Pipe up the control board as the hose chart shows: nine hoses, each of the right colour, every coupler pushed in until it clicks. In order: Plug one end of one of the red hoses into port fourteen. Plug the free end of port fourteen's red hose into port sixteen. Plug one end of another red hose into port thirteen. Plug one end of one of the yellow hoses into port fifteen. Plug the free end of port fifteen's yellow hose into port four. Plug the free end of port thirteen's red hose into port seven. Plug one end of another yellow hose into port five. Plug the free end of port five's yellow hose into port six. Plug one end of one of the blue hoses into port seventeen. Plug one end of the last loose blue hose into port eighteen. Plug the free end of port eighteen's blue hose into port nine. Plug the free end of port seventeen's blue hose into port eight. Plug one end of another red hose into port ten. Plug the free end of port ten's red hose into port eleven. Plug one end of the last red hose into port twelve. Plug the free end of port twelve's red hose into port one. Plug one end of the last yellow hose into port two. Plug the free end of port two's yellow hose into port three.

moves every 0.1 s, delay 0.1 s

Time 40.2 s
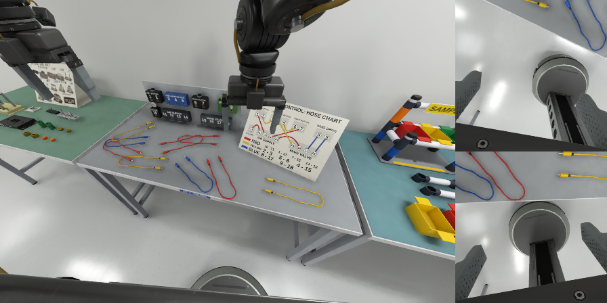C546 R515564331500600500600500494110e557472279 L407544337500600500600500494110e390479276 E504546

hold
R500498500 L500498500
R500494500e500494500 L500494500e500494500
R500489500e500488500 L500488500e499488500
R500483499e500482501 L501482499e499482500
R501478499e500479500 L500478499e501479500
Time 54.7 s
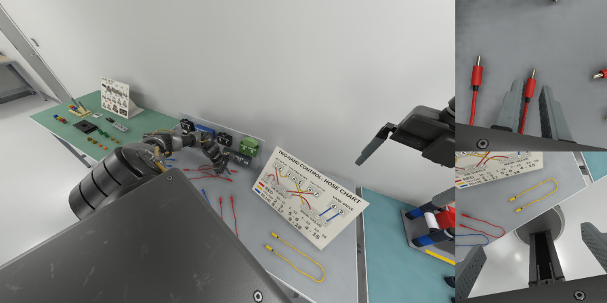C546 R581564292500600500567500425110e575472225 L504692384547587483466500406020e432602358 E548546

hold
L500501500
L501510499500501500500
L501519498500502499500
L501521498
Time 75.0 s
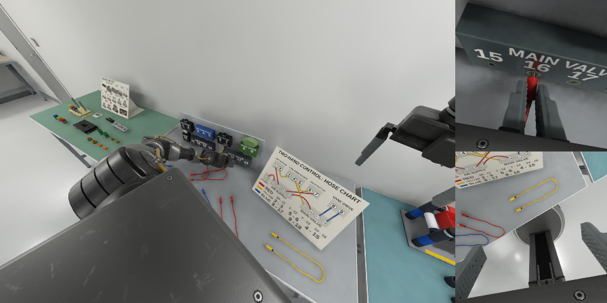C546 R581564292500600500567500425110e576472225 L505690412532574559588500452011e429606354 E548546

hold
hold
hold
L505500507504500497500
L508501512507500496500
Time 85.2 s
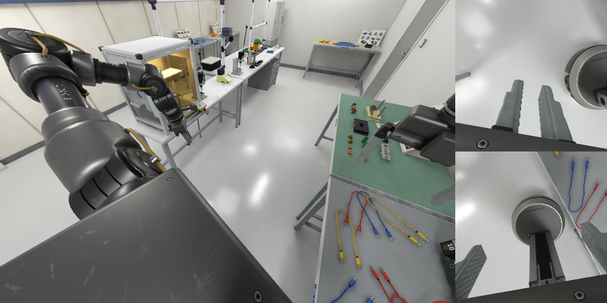C546 R581564292500600500567500425110e576472223 L456621385524597506523500403019e399527347 E548546

B500500558
R501500499 B500500554
B500500549
B500500544
R501500499 B500500539
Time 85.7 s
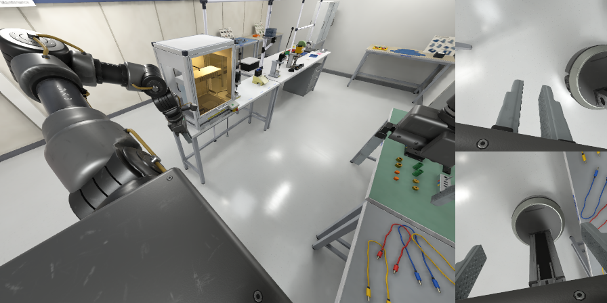C546 R581564292500600500567500425110e576472224 L456621385524597506523500403019e398527347 E548546

L501499499 B500501533
B500501528
R501500499 L502499500 B500501523
R501500499 B500501517
R501500499 L502500500 B500501511
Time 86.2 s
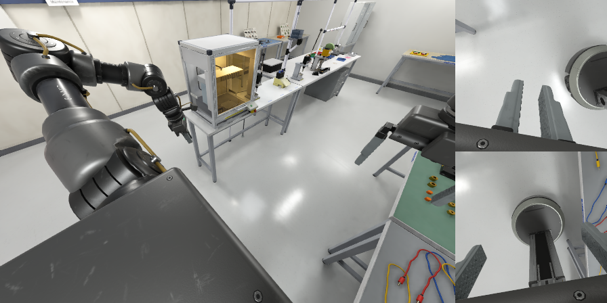C546 R581564292500600500567500425110e576472225 L456621385524597506523500403019e397527346 E548546

R501500499 B500501506
B503501502
B511501500
B522500498
B533500496
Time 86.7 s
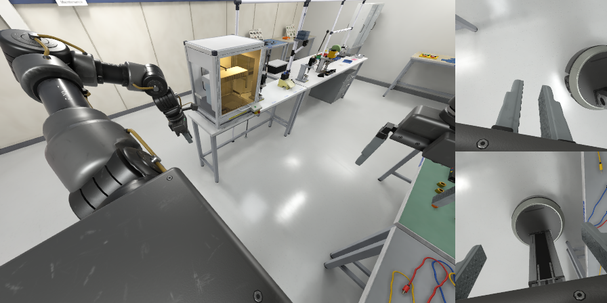C546 R581563292500600500567500425110e576472225 L457621386525597506523500403019e396527346 E548546

B544500496
B552500497
B558500497
B562500497
B566500498
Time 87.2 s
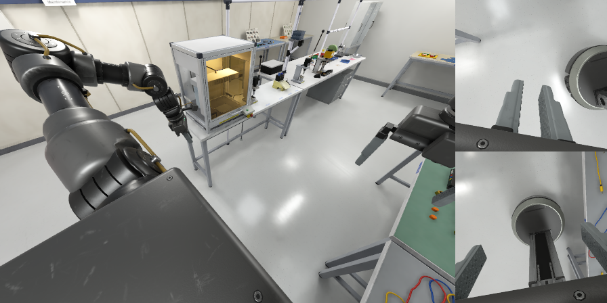C546 R581564292500600500567500425110e573472222 L456621385524597506523500403019e393527343 E548546

B566500498
B563500498
L500500500 B561500498
B555500499
B547499499
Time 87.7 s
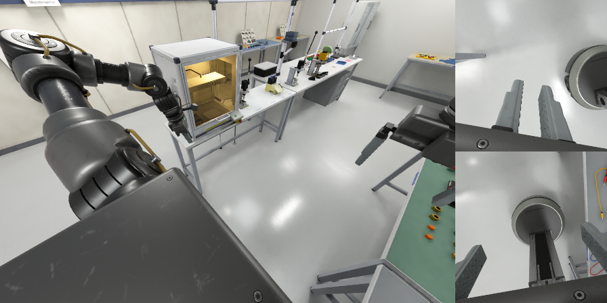C546 R581564292500600500567500425110e573472222 L456621385524597506523500403019e393527343 E548546

B539499498
B529499500
B518500502
B507500501
B500500496
